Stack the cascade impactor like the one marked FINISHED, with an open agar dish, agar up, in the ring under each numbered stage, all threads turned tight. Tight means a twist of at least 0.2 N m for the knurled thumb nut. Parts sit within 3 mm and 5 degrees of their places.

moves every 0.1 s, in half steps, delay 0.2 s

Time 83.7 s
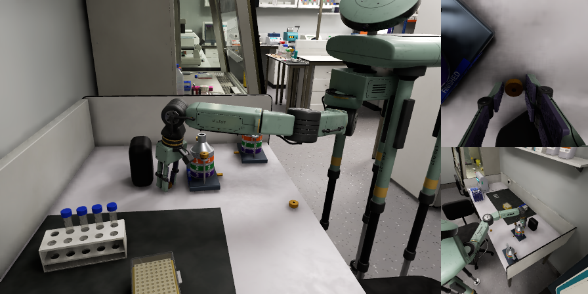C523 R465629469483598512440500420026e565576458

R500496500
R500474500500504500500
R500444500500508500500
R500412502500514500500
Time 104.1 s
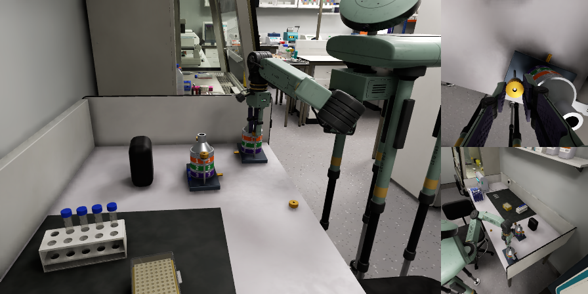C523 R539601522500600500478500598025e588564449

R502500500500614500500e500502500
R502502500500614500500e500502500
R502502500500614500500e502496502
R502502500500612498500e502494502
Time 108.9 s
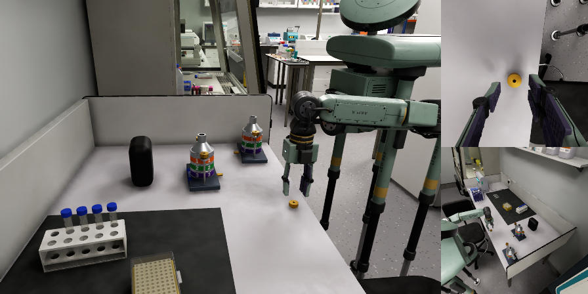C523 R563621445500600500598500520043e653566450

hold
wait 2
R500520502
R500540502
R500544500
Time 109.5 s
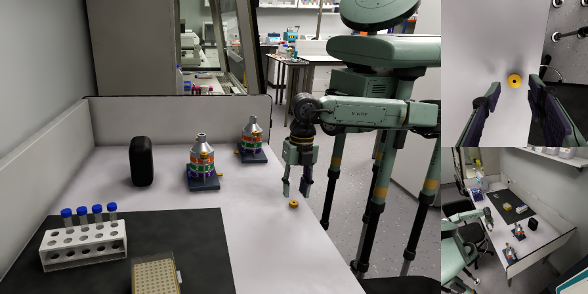C523 R563621445500600500598500520043e653567449

R500530500500500500474
R500516502
hold
hold
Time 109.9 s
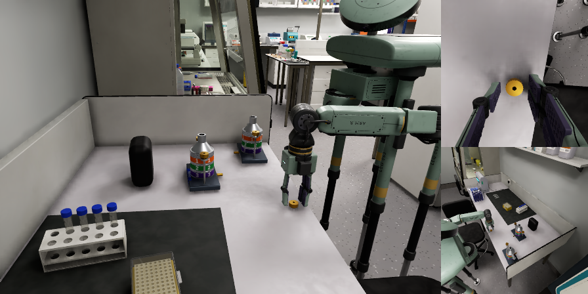C523 R563629445500600500598500519042e653570448

hold
hold
R500496500500498500500
R498476502500490500500
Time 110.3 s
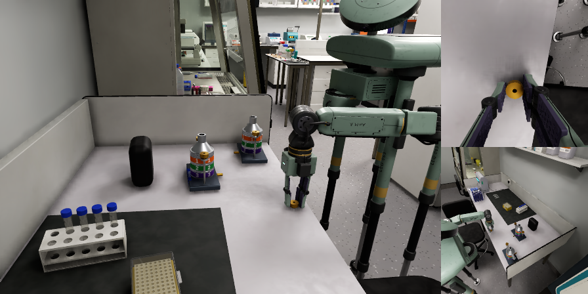C523 R563629445500600500598500519026e653570448

R496454512500480500500
R489444542500464500500
R482444573500448500500e480460507
R478446589500440500500e472464503
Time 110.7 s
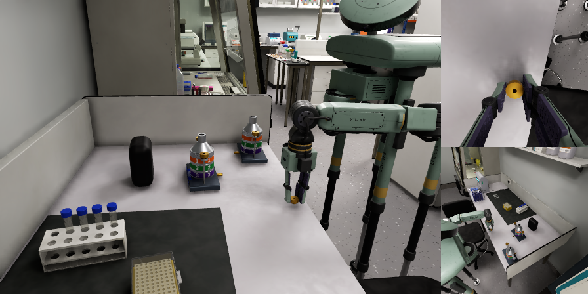C523 R562623447500600500595500530025e652564450

R479448593500440500500e466476497
R479448593502440500500e458480493
R479448595502438500500e452484491
R479448593502438500500e444482492
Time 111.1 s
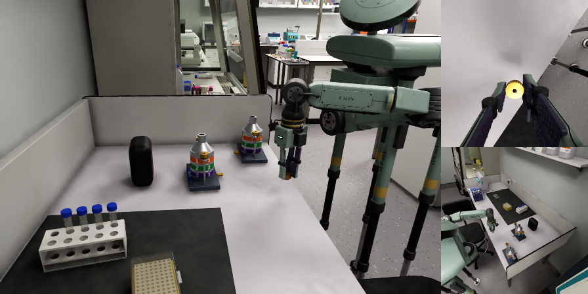C523 R558611466500600499574501567025e645558450

R476450591502440500500e436488490
R476450591502440500500e424494488
R477448595502438500500e414494490
R479448595502438500500e410486498
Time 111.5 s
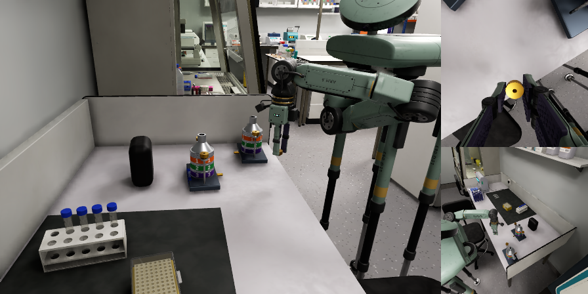C523 R553600485500600500538501593025e631555448

R478450591502440500500e418470512
R477452595500438500500e415462522
R477458597500438500500e411466526
R477466599502438500500e405476529
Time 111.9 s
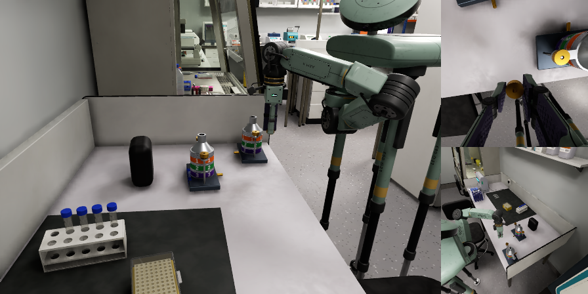C523 R548589505500600500493500600025e613549450

R477474599502438500500e403480533
R475486603502436500500e399484541
R475494605502438500500e401488547
R475498607500438502500e399490555
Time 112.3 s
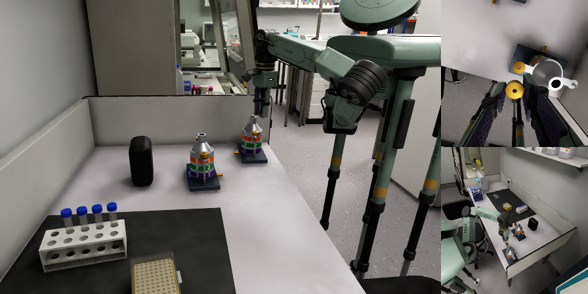C523 R543582527500600499450501587025e592543458

R475504603500436502500e402498559
R479526593502432500500e405516553
R480548577502428500500e411536542
R487554548502442502500e437542524
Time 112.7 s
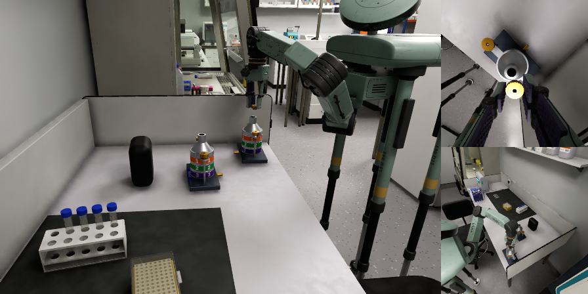C523 R538583549500600499417501555025e571543470

R495546520500462502500e472528505
R500528502500480500500
hold
hold
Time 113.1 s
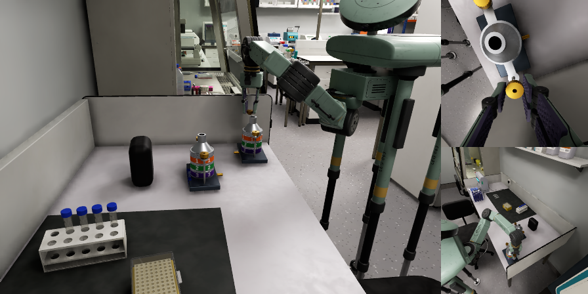C523 R536593558500600500402500521025e563549473

hold
R500502500500494500500
R500504500500486502500
R502506500500482500500
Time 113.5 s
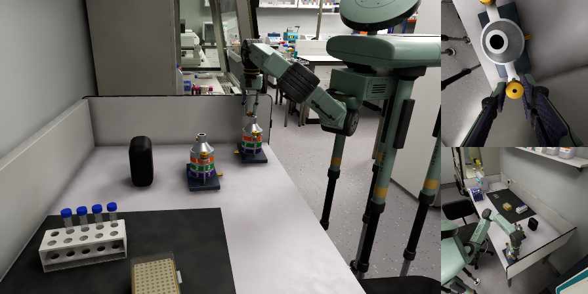C523 R536594557500600500402500520025e563548473

R504508498500480500500
R502512498500482500500
R502516500500486500500
R500518500
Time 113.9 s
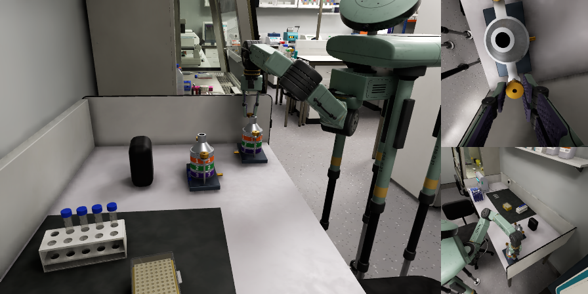C523 R536595557500600500400500507025e565546472

R500518500
R500520500
R500520500
R500512500
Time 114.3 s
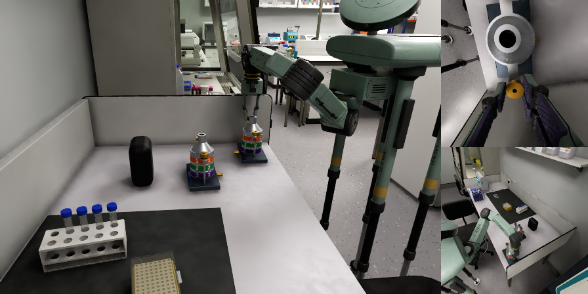C523 R537599557500600500400500503025e565547472

R500504500
R500502500500498500500
hold
hold
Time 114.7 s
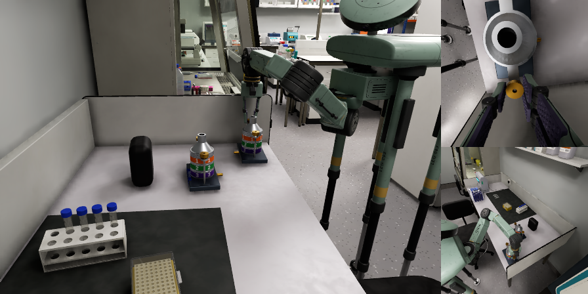C523 R537601557500600500400500502025e565547472

R498502500500546500500e480532495
R498502500500592500500
R498502500500612500500
R498502500500614500500e458566501
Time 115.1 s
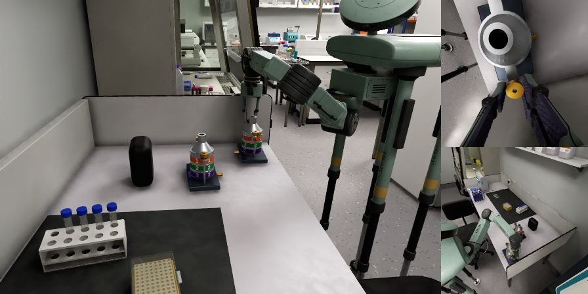C523 R536601557500600500406500533025e561553471

R498502500500614500500e464560503
R498502500502614500500e484530500
R498502500502616500500e500502500
R498502500500612500500e498504500
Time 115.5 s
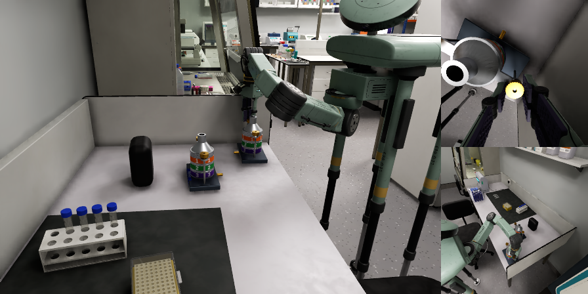C523 R536601557500600500461500592025e555563472

R498502500500612502500e498506500
R500502500500612502500e502498498
R500502500500614500500e500500500
R500502500500614500500e498502502
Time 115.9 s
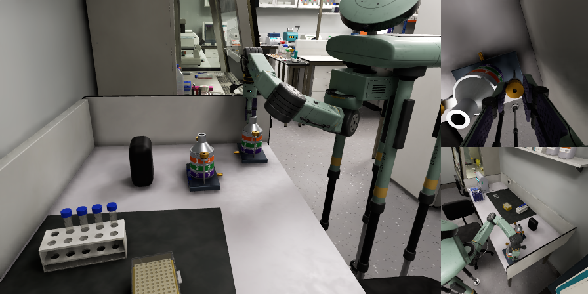C523 R536601558500600500542500591025e555563472

R500502500500614500500e502496500
R500502500500614500500e498502500
R500502500500612500500e496506502
R500502500500612500500e498504500
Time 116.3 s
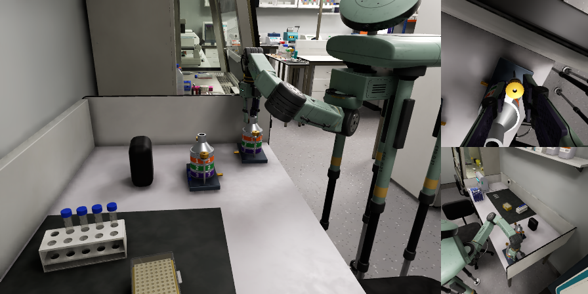C523 R536601558500600500595500530025e554563472

R500502500500612500500e500502500
R500502500500614500500e500500500
R500502500500614500500e500500500
R500502498500612500500e500502500
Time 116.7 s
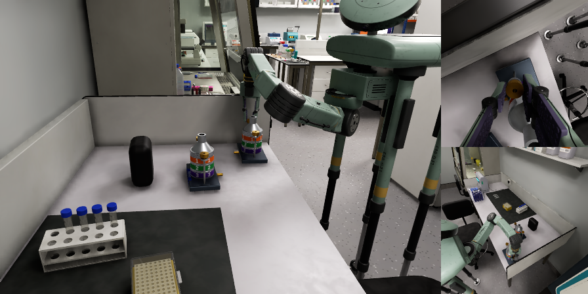C523 R537601558500600500581500442025e554564472

R500502498500614500500e502500498
R500502498500612500500e506492498
R500502498500612500500e500500500
R500502498500612500500e498506500
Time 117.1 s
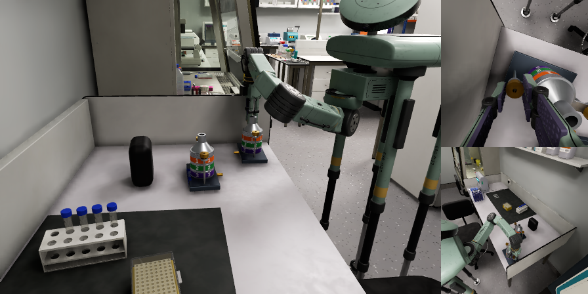C523 R537601558500600500521500402025e555563472

R500502498500614500500e502498498
R500502498500612500500e496510498
R500502498500614500500e496508500
R498502498500604500500e492516502
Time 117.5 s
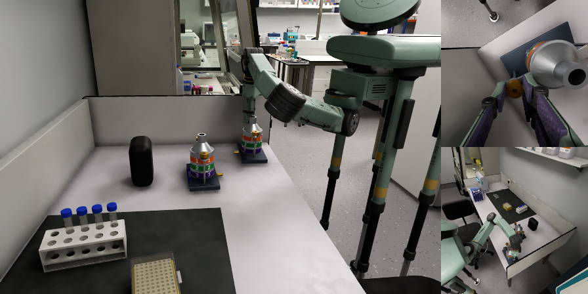C523 R537601558500600500442500419025e554564472

R498500498500568500500
R500500498500526500500
hold
hold
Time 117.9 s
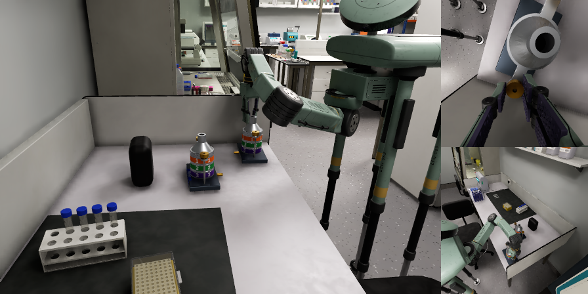C523 R537601558500600500410500456025e553566473

R500500500500454500511
R500500500500410500500
R500500500500390500500e536440493
R500500500500388500500
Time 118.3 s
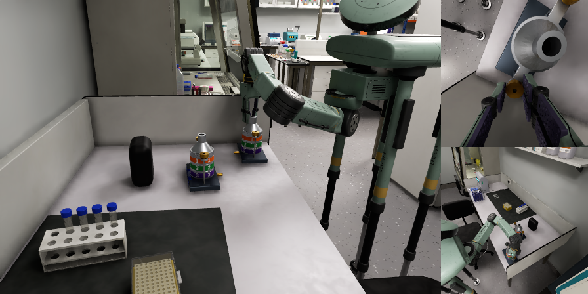C523 R537601557500600500428500431031e555562472

R498500500500392500500e518472498
R500500500500390500500e504496500
R498500500500390500500e500500500
R500498500500392500500e500500500
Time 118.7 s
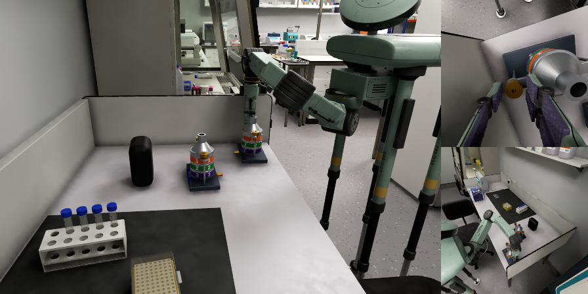C523 R537602557500600500511500401036e560555471

R500500500500388500500e496506498
R500500500500388500500e502498500
R500500500500390500500e504494500
R500500500500390500500e498504500
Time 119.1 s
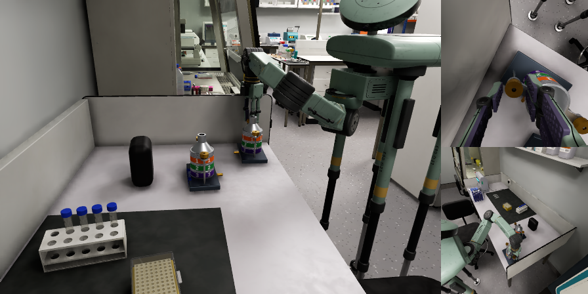C523 R536601557500600500574500432036e560555471

R500500500500392500500e494510500
R500500500500390500500e502498500
R500500500500390500500e504494500
R500500500500388500500e500500500
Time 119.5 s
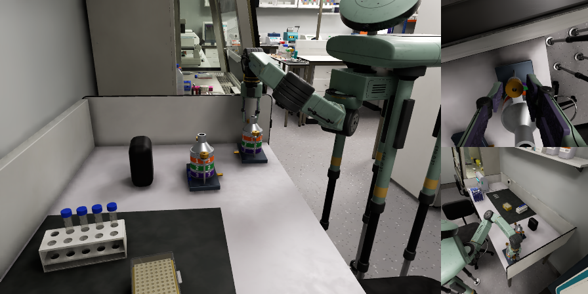C523 R537601557500600500599500517036e560555471

R498500500500390500500e498502500
R500500500500390500500e500500500
R500500500500390500500e502498500
R500500500500388500500e502498502
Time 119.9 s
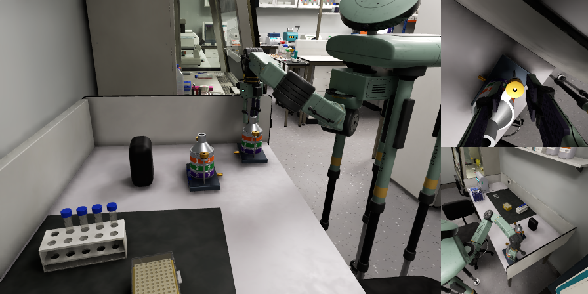C523 R536601557500600500564500577036e560555471

R500500500500390500500e500498502
R500500500500392500500e494508500
R500500500500390500500e494508500
R500500500500388500500e502496502
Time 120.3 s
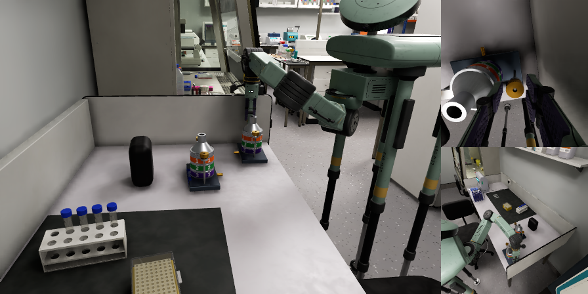C523 R536601557500600500488500599036e560555471

R500500500500388500500e502494502
R500500500500390500500e504492502
R500500500500390500500e504492502
R500500500500396500500
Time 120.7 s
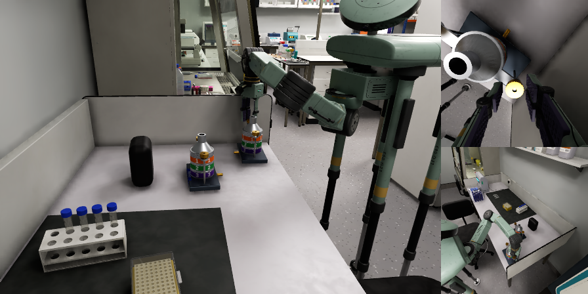C523 R536601557500600500414500551036e560554471

R500500500500436500500
R500498500500476500500
hold
R500500500500500500481
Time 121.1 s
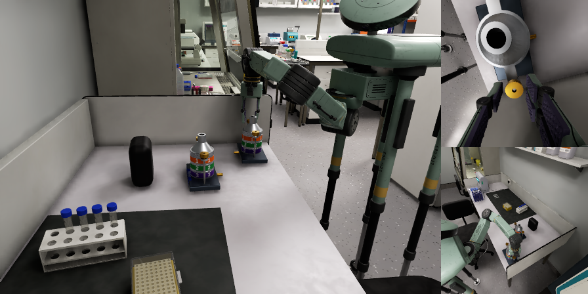C523 R536601558500600500401500514036e563550472

hold
hold
hold
hold
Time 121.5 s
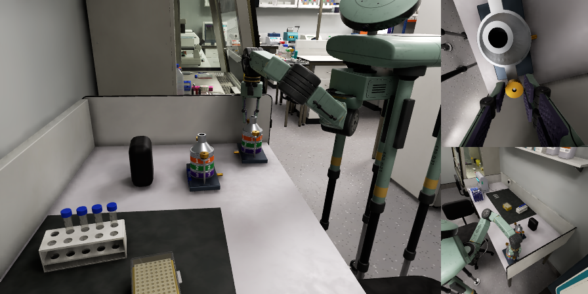C523 R537601558500600500401500514026e563549472

hold
R498500500500508500500e492512498
R498500500500546500500e478534499
R498500500500588500490
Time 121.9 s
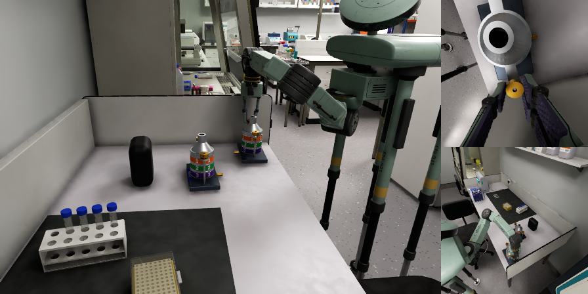C523 R537601558500600500401500515025e563550472

R498500500500610500500
R498500500500616500500
R498500500500616500500e476538503
R500500500500614500500e492514500
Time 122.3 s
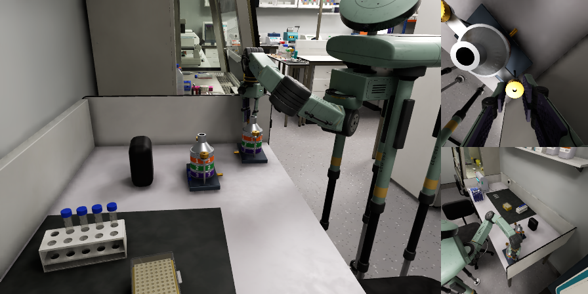C523 R536601558500600500445500583025e556561472

R500500500500612500500e496508500
R500500500500614500500e500502500
R500500500500612500500e504494500
R500500500500614500500e498504500
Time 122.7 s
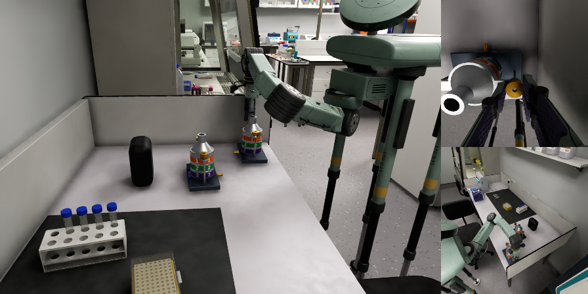C523 R536601558500600500513500599025e554564472

R500500500500612500500e498502500
R500500500500616500500e502494502
R500500500500614500500e500502500
R500500500500612500500e500502500
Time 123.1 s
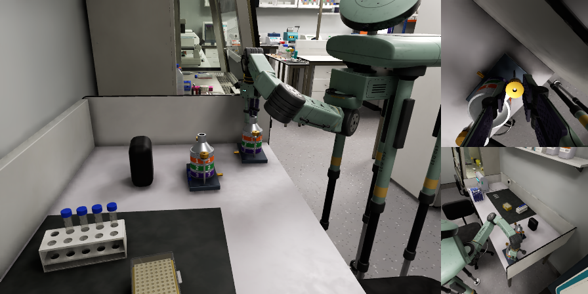C523 R536601558500600500588500548025e554563472

R500500500500614500500e502496500
R500500498500612500500e502496500
R500500498500614500500e500500500
R500500498500614500500e500500500
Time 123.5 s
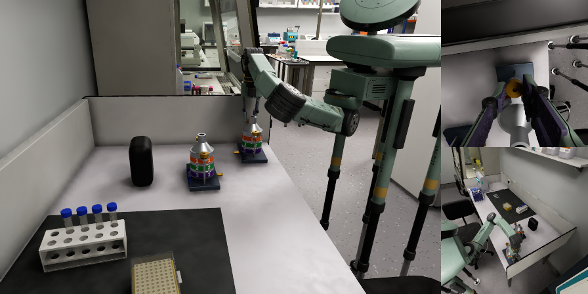C523 R536601558500600500594500466025e555563472

R500500498500612500500e500500502
R500500498500612500500e500500500
R500500498500614502500e500500500
R498500498500614502500e500500500
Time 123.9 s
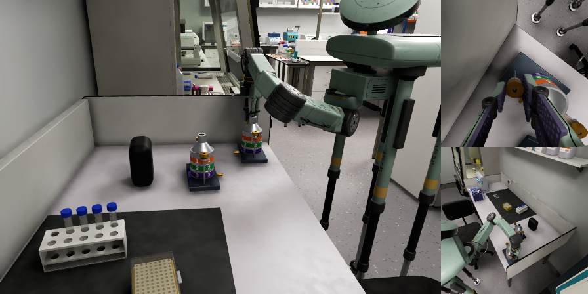C523 R536601558500600500548500412025e554563472

R498500498500614500500e500500500
R498500498500614500500e500500502
R498500498500614502500e496508502
R498500500500612502500e498504500
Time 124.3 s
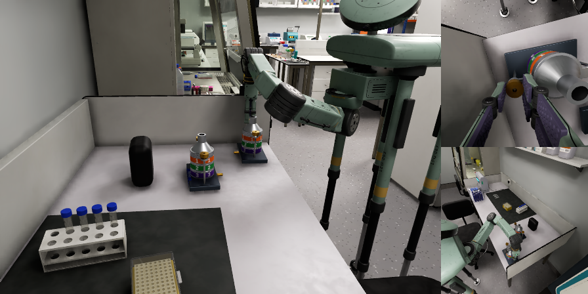C523 R537601558501600500467500406025e554563472

R498500500500614500500e490516502
R498500500500608500500
R498500500500568500500
R498500500500526500500
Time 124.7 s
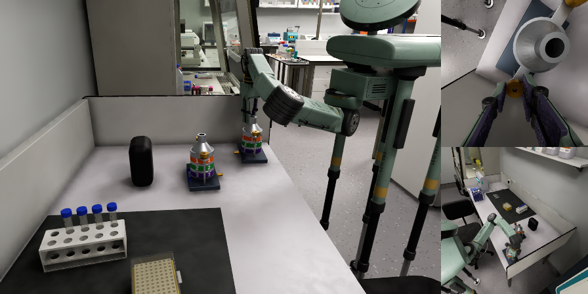C523 R537601558500600500409500459025e552568473

hold
hold
R498500500500452502511
R498500500500406502500e530448489
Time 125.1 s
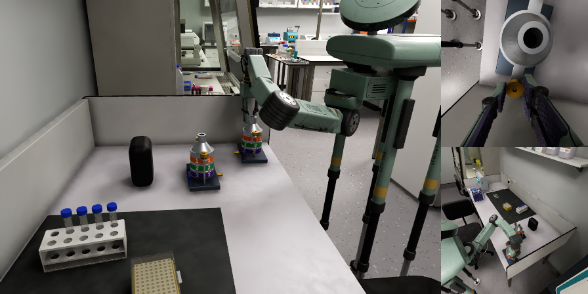C523 R537601558500600500405500470025e551570473

R498500500500386500500
R500500500500386500500
R500500500500386500500
R500500500502388500500e522470497
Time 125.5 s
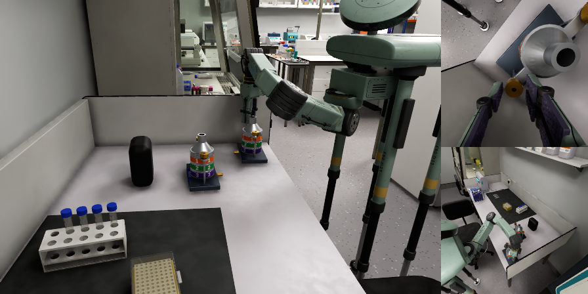C523 R536602558500600499452499413036e557558472

R500500500502384500500e506496498
R500500500500388500500e496510498
R500500500500386500500e498504500
R500500500500388500500e500500500
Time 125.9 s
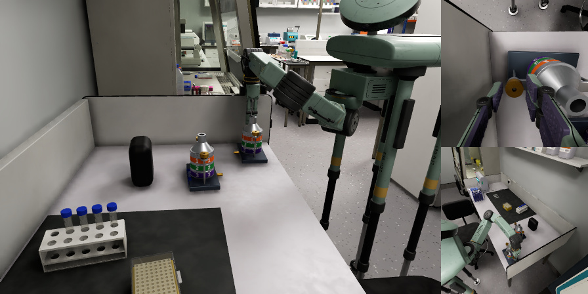C523 R536602558500600500532500405036e560555472

R500500500500388500500e502496500
R500500500500388500500e502496500
R500500500500386500500e502498500
R500500500500388500500e496506500
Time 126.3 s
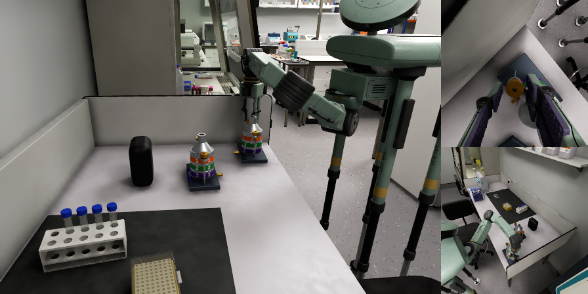C523 R536601558500600500591500460036e560554471

R500500500500386500500e494508500
R500500500500384500500e498502500
R500500500500386500500e502498500
R500500500500388500500e502498500
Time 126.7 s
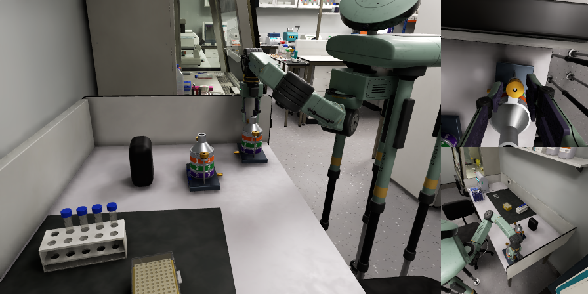C523 R536601558500600500591500541036e559555471

R500500500500386500500e502496500
R500500500500386500500e502498500
R500500500500388500500e498504500
R500500500500386500500e494510500
